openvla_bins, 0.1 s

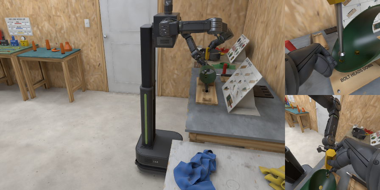R 547 -372 1735, -51 77 38, 1 -44 90, 11, tips 11 25 104, 13 60 104, 5 38 52, -9 36 47, -19 36 42. L 560 -191 1851, -9 99 -7, -96 -7 26, 0, tips 17 -37 68, 16 -33 101, 5 -36 63, -9 -34 55, -19 -32 50. Base. Camera 1595, -3 -90 -43

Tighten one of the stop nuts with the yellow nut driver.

128 129 128 128 128 128 0 128 128 128 128 128 128 128 128 128 128 128 128 128 128 128 128 128 128 128 128 128 0 128 128 128 128 128 128 128 128 128 128 128 128 128 128 128 128 128 128
